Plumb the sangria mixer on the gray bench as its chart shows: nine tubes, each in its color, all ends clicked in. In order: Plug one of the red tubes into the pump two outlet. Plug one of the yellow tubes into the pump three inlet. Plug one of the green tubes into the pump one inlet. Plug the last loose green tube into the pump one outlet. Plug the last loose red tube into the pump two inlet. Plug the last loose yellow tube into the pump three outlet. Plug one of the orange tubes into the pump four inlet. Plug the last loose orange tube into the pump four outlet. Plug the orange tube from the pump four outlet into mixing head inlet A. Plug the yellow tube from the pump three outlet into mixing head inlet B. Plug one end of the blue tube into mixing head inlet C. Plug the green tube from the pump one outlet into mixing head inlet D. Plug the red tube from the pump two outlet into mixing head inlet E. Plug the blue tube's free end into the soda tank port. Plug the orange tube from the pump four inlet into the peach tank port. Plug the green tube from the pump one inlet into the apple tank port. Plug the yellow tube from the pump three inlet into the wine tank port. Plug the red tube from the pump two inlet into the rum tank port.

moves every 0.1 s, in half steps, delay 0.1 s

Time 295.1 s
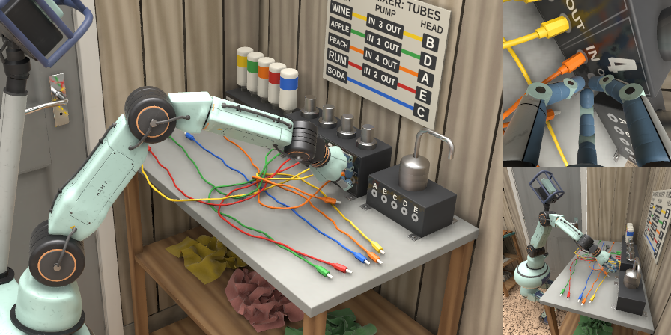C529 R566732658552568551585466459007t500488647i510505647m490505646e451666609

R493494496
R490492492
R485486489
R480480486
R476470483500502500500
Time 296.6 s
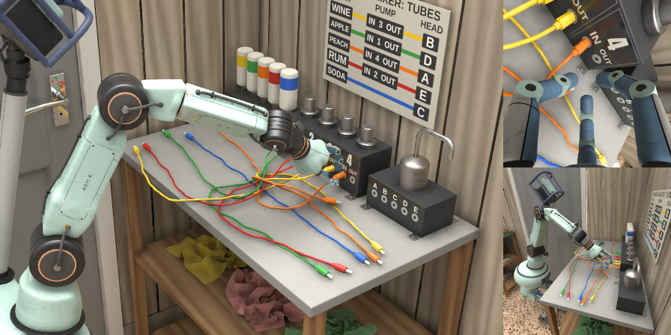C529 R556725651559568543578466448026t500479647i519510647m481510646e437657607

hold
R490488492497500503500
R480474484494500508500
R468460479492500510500
R461454474489500513500
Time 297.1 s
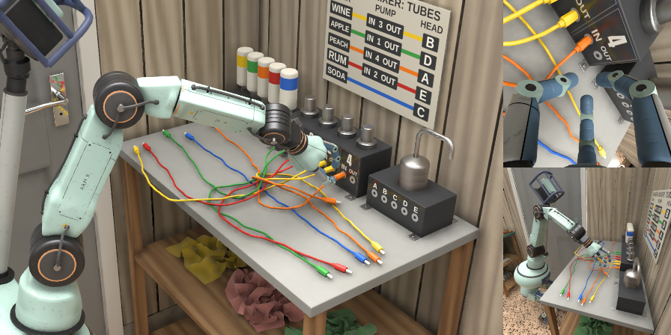C529 R554722650557571542579467449026t500479647i519510647m481510646e435656606

R458454469487500513500
R460460468487500513500
R466468475491500512500
R476478483492500510500
R488490491
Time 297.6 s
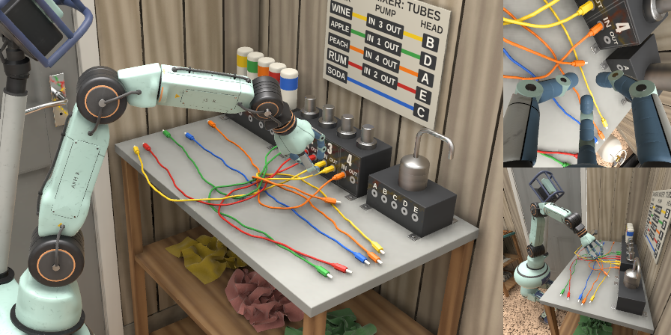C529 R542711642548581534583471452026t500479647i519510647m481510646e427653604

hold
hold
hold
R503508503499506502500
R508516508497514505500
R511526514497522505500
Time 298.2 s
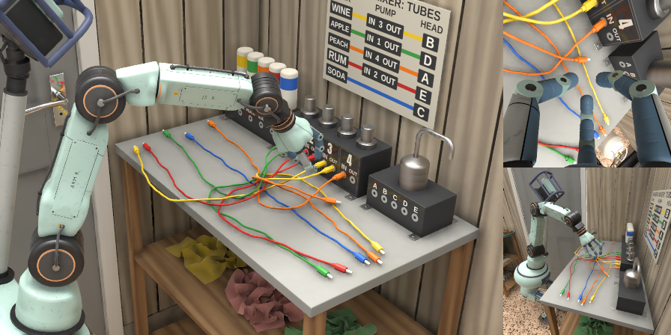C529 R541711641547582532582472451026t500479647i519510647m481510646e427652604

R514532515499526502500
R512534516501530496500
R508536515504530489500
R505534513506526482500
R505532511506524480500
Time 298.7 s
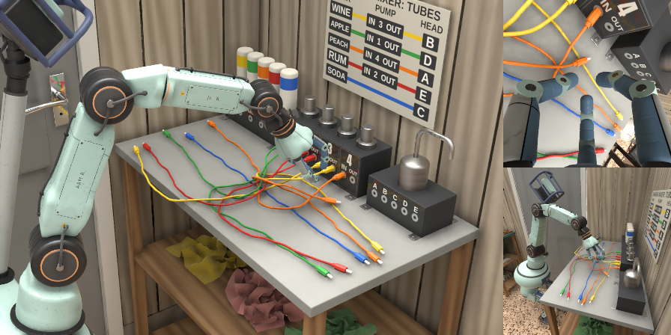C529 R545719645555582519568471432026t500479647i519510647m481510646e429654606

R504532509506520480500
R506534509504514483500
R510538506503510487500
R513538505502506489500
R513536505501504494500
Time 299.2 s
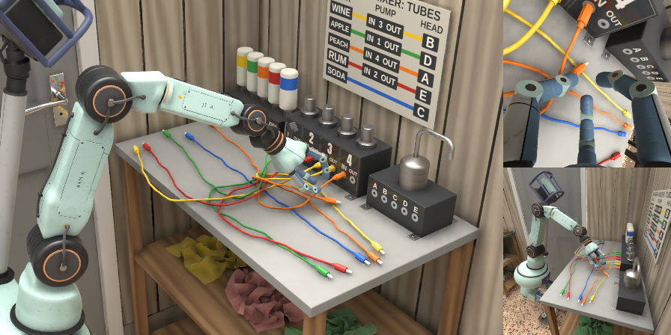C529 R547728647570571513551465421026t500479647i519510647m481510646e428654607

R511532504
R508518500
hold
hold
hold
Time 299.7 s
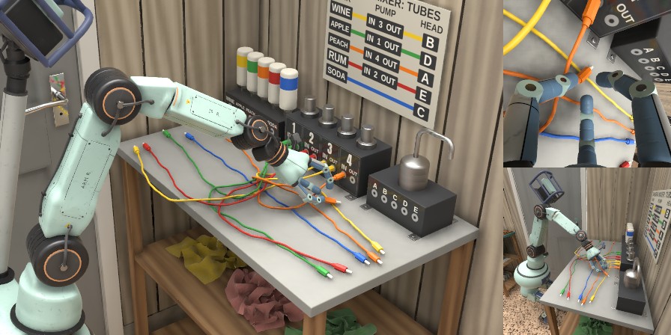C529 R550735648572569512548464420026t500479647i519510647m481510646e432655609

R502500501500504500500
R505498503500506502500
R507498504499508506500
R507498504498510509500
R512498506498514511500
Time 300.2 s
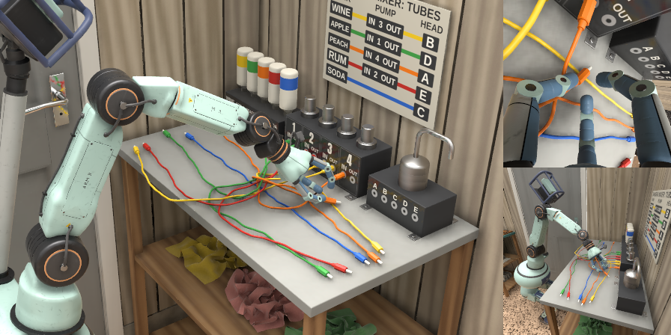C529 R551734648570571508545465418026t500479647i519510647m481510646e433656610

R514500507499516513500
R514504507500512510500
R511508504499508506500
R508514500
R504518501
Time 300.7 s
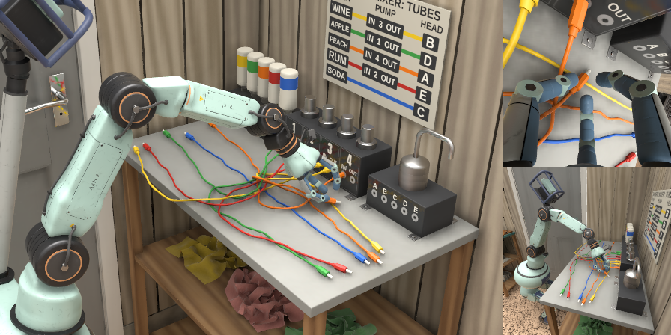C529 R554736650564577500539468414026t500479647i519510647m481510646e439659613

R502518500
R500516500
R500510500
hold
Rt500499500
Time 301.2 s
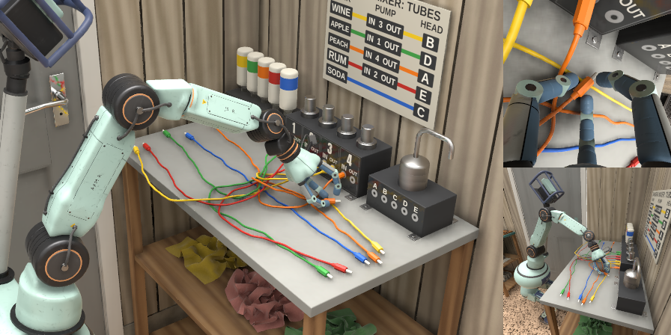C529 R554739650564577501539468414026t500479647i519510647m481510646e440661614

hold
Rt500505500i495498500m505498500
R500502498t500505500m509496500
Rt500505500i495498500m504498500
R500502500t500505500i495497500m504498500
Rt500501499i498499499
Rt500504498i494496497m506496497
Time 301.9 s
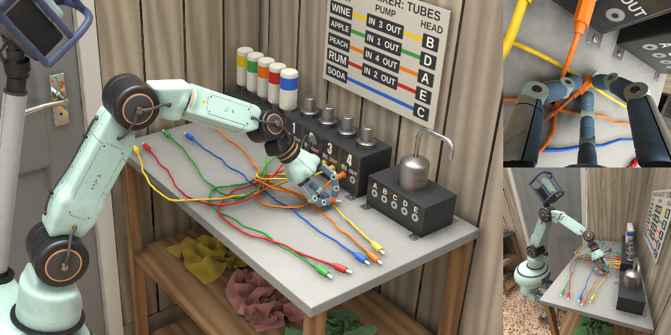C529 R554740649564577500539468414014t500485647i513508647m487508647e440660614

Rt500505498i494496497m508495497
Rm508495496
R502502500
R502504500t500504498i498499499m505495497
R500504500t500505498i498499499
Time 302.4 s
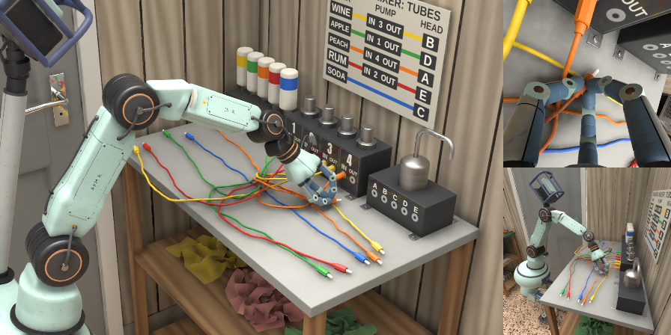C529 R554740650564577500539468414005t500487646i507504644m491508646e440661614

R500504500m505494497
R500504500t500505498i497499499m506494497
Rt500506497i496498498m507493496
R500500500t500507497i495497497m508492495
R494492499t500508496i495497497m509492494
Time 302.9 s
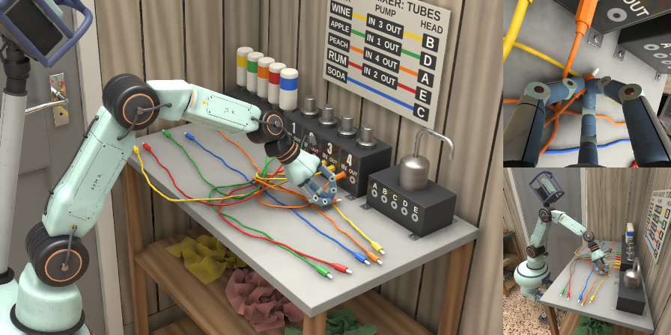C529 R554740650565576501539468414004t500488646i506503644m492508646e440661614

R487482499
R479470499
R473464500
R476468502
R482476500
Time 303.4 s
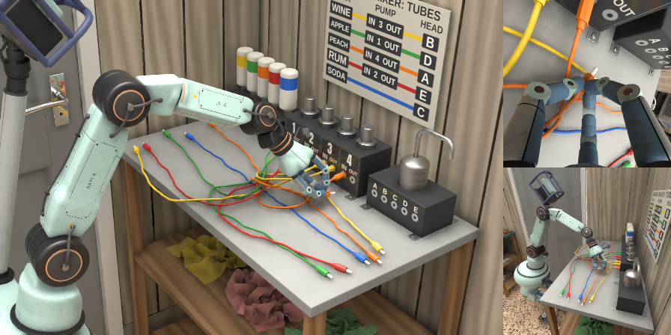C529 R549733649565576501539467414002t500488645i504502642m492508646e436658612

R490488500
hold
hold
hold
R493504497501500496500
R485510495500500490500
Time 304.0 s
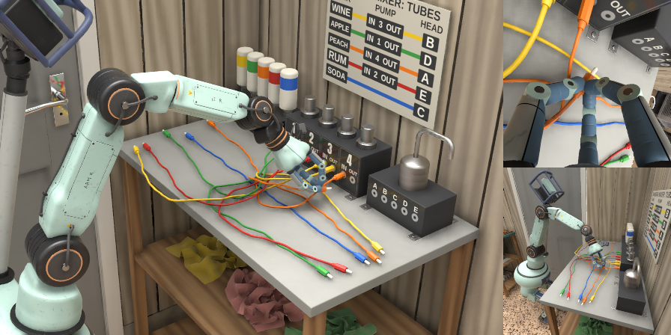C529 R547731650564576500539467414002t500488645i504502642m492508646e433656611

R481518498499500488500
R484524502501500487500
R491530504502500489500
R495530505501500494500
R497526503499500496500
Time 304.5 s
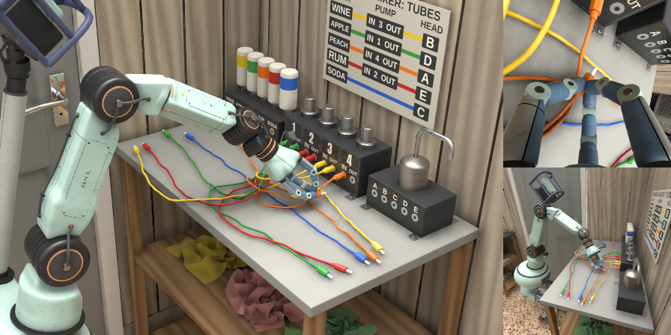C529 R544736650572569501536464414000t500490645i504502642m493507645e430655610

R498522500t500505498
R500514500t500496502i506505504m496500502
Rt500499501i501503502m499498501
Rt500503499i496500499m502496499
Rt500506497i489497495m504494497
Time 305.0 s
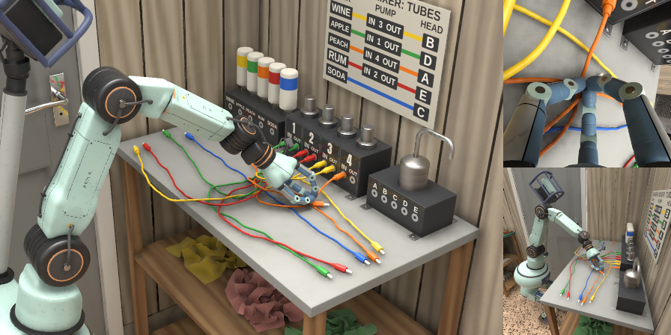C529 R543740650573568501535463414002t500489645i510503645m497505643e431656611

Rt500498501i500503501m490502504
Rt500497502m492502504
hold
Rt500497502m493501503
Rm492500503
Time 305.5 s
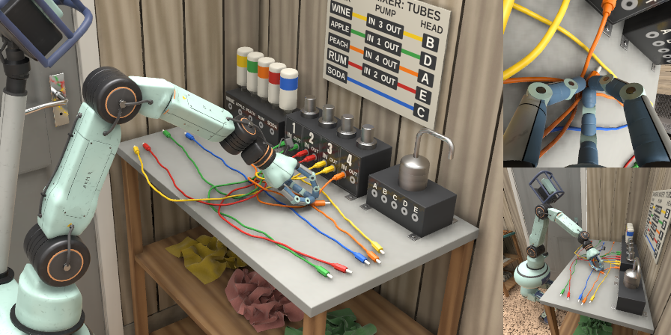C529 R543740650573568501535463414004t500489646i510505646m495506644e431656611

Rm491500503
Rm490500504
Rm489499504
Rm489499504
Rm488499504
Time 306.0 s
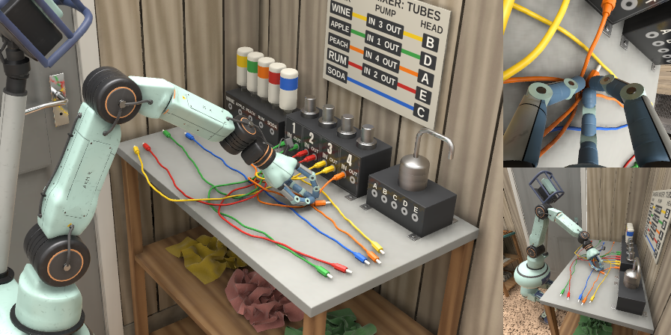C529 R543740650573568501535463414005t500489647i510506646m494507645e431656611

Rm487499505
Rm486499505
Rt500498501m486499505
Rm485498505
Rt500498501m485499505
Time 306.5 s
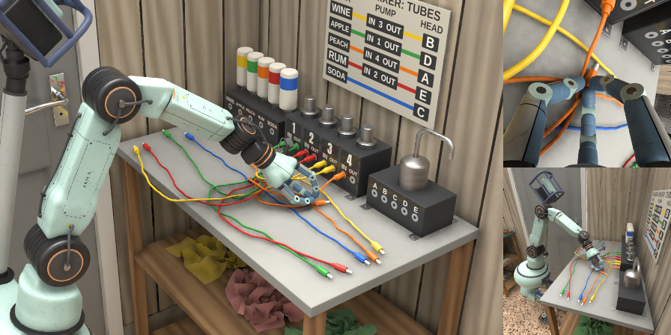C529 R543740650573568501535463414006t500488647i510506646m493506645e431656611

Rm484499505
hold
Rm483498505
hold
Rt500499500m482499505
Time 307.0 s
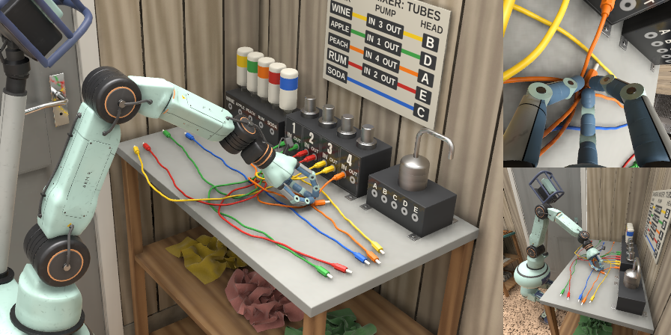C529 R543740650573568501535463414006t500487647i510506646m492506646e431656611

Rm482499505
Rt500500499
Rt500501500m482499505
Rt500501500m481499505
Rt500501500
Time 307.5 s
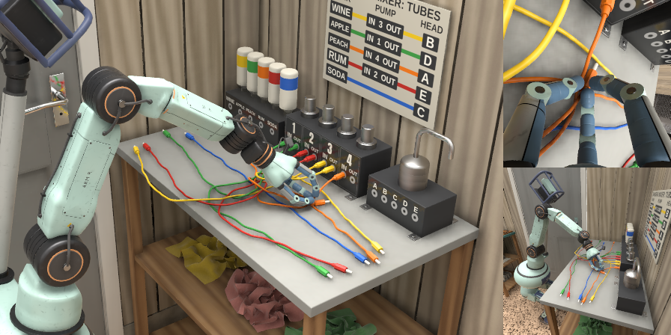C529 R543740650573568501535463414007t500487647i510506646m492506646e431656611

hold
hold
Rm481500505
hold
Rm480500506
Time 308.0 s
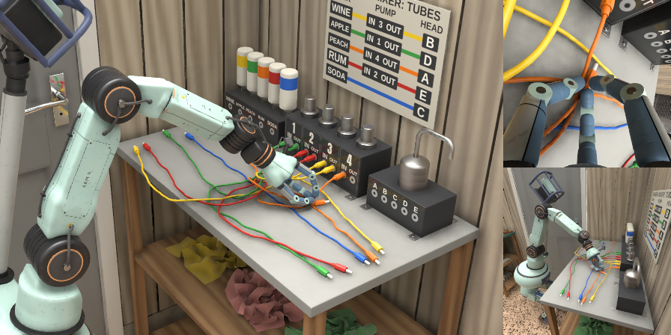C529 R543740650573568501535463414007t500488647i510506646m491505646e431655611

hold
hold
hold
hold
hold
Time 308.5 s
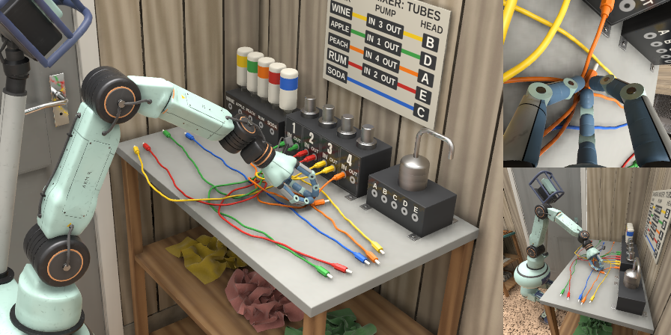C529 R543739650573568501535463414007t500488647i510506646m490505646e431655611

Rm480501505
Rm480501506
hold
Rm480502506
hold
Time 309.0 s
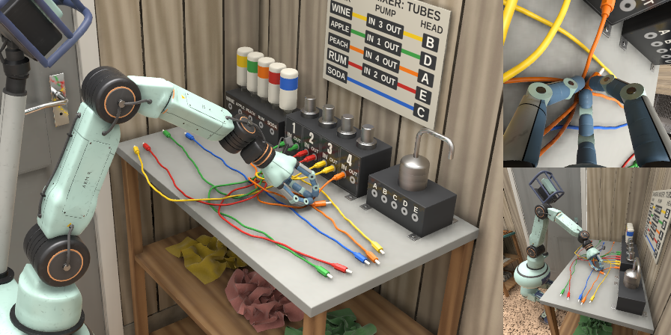C529 R543740650573568501535463414008t500488647i510506646m489504647e431655611

Rm482503505
Rt500498500i502501500m480505505
R503508497t500491499i508505500m472510503
R503504497t500491500i508505500m471511503
R501492498m472510502
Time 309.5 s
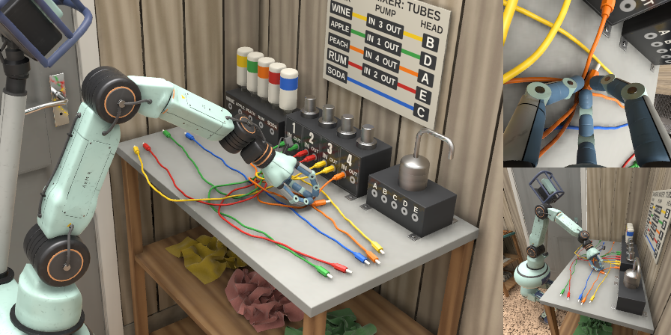C529 R543740650573568501535463414012t500485647i512507646m487506647e431655611

R497476497500496502500m475508502
R491460496499488506500m481505502
R485450497501482512500m491503501
R481450498499476515500m509498500
R478456501497470515500m519495498
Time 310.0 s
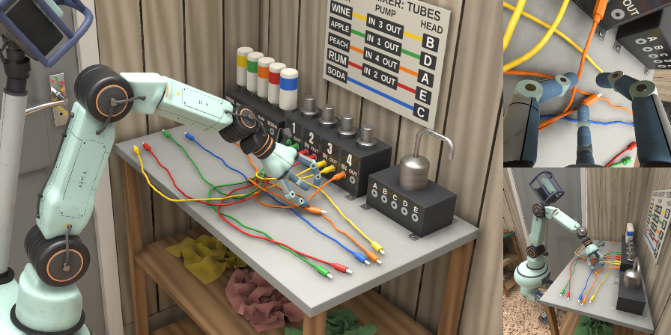C529 R542733650571570505541464416040t500479647i518511646m460516649e427653608

R478464501497468515500m519495498
R478468503495466515500m513496498
R478476503495466515500
R478480503495468515500m503499499
R478484503493468516500
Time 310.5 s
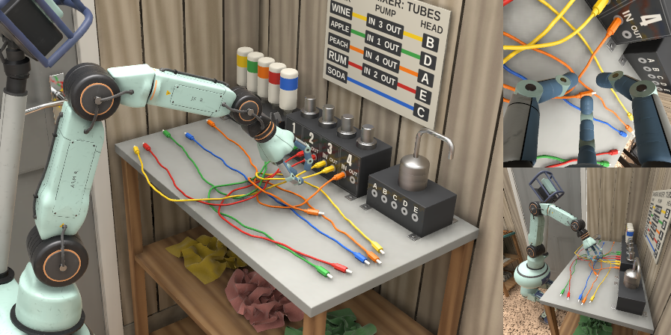C529 R535722650555581522570470435027t500479647i518511646m480511647e422651604

R476488503491468514500
R478490503491468514500
R476492503491466514500
R478496503491468512500
R482500502492474510500
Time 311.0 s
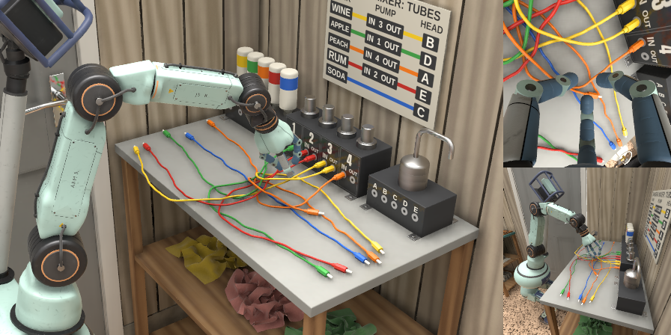C529 R528719651536589529589477461026t500479647i518511646m481511646e424652605

R484500502492480508500
R488500501493484506500
R492502500497490505500
hold
R502500500500500500500
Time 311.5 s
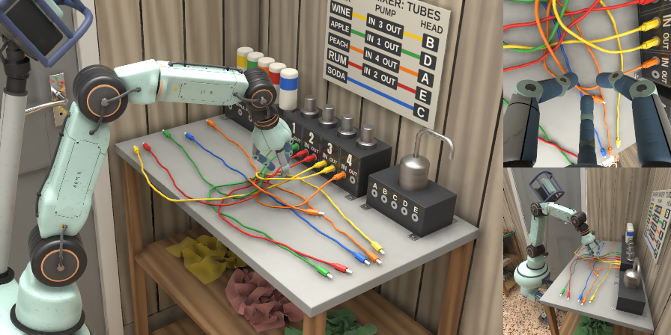C529 R524719652524593529596481479026t500479647i518511646m481511646e426653605

hold
hold
R501500498500506500500
R505500495502514500500
R510502489501520498500
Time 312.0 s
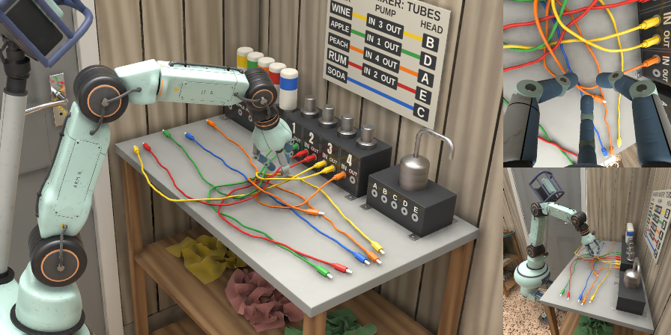C529 R524719651525593528596481478026t500479647i518511646m481511646e426653606

R515502484501528498500
R516502482503532495500
R518504479503534495500
R517504478504536493500
R515506478506536488500
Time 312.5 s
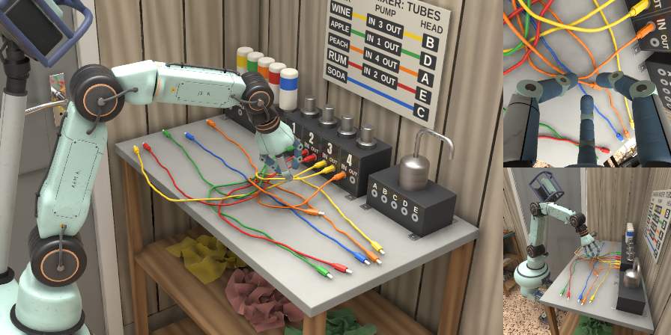C529 R529720646536591522584479450026t500479647i518511646m481511646e425652605

R512506479507532484500
R510508479508532482500
R508512480506532480500
R508516482505530478500
R509518486503526479500
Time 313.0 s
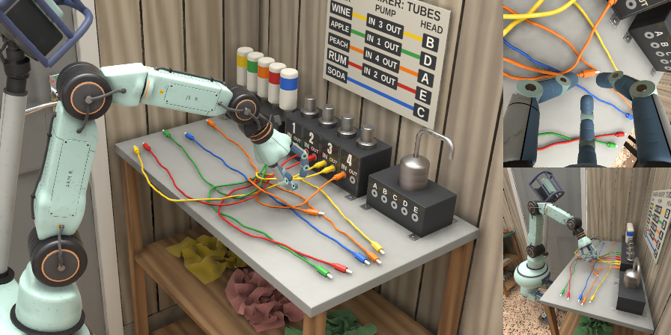C529 R532722640555582514561471426026t500479647i518511646m481511646e419650603

R509520488503522479500
R510522489502518481500
R510526491501516485500
R513528493501514487500
R513530495502510489500
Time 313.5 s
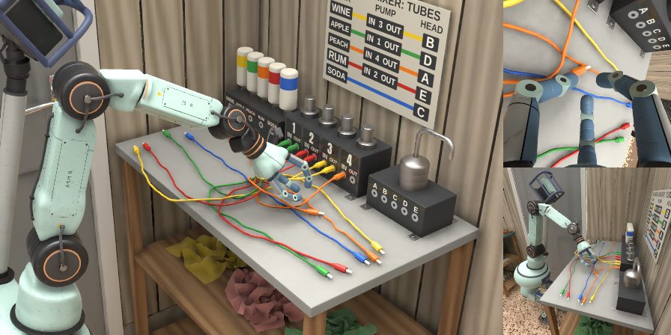C529 R535727638569572505543465417026t500479647i518511646m481511646e417650603

R512532497501506494500
R512528499499504496500
R508518500
R504508499
hold
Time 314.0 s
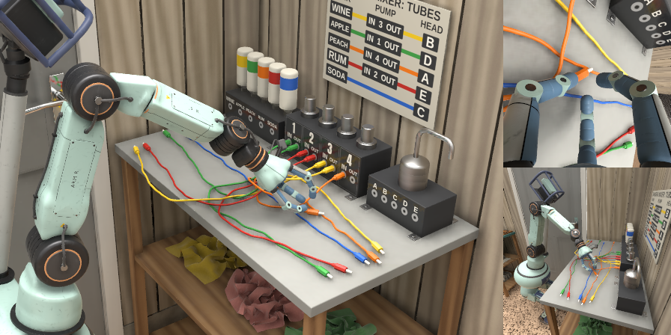C529 R538735637573568502537463414026t500479647i518511646m481511646e422651605

hold
R502494500500500502500
R502488500501500504500
R504488499500500508500
R506490501499498513500
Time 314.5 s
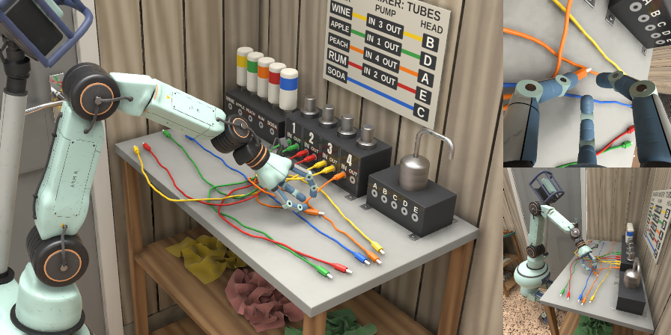C529 R538733637572570502537464414026t500479647i518511646m481511646e422651605

R509494502498496519500
R511494504499494523500
R513496503498494527500
R515496505499492531500
R515500505497492533500
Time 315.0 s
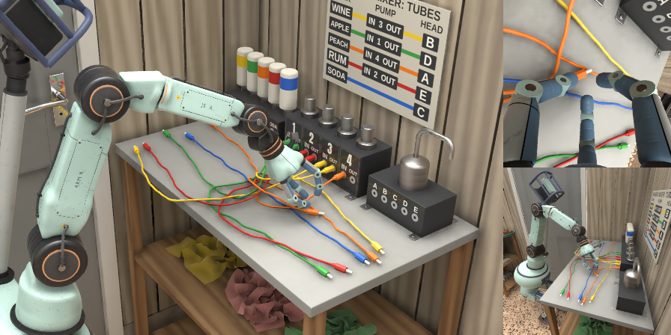C529 R541732637558581503546470416026t500479647i518511646m481511646e427653606

R515504505498492535500
R515506505497492533500
R517508504495492532500
R513516503496494528500
R509524502498496519500
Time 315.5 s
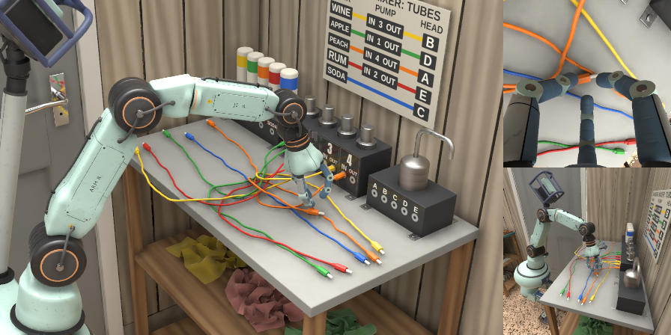C529 R544734638527596503560486421026t500479647i518511646m481511646e443661610

R504526501498498511500
R502526500
R500524500
R500520500
R500514500
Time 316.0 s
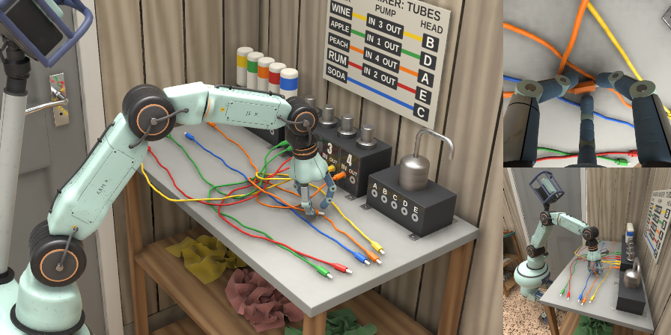C529 R545741638520598503562490422026t500479647i518511646m481511646e450666612

R500512500
R500506500
hold
hold
Rt500505500i496497500m508495500
hold
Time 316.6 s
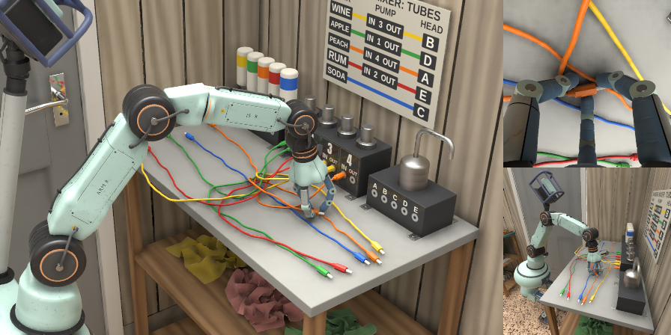C529 R545742639520598503562490422026t500479646i518511646m482511646e450666612

Rm504498500
Rt500501500i499500500
Rt500503499i495498498m504497498
Rt500506497i491496495m509495495
Rt500508496i489494494m512493494
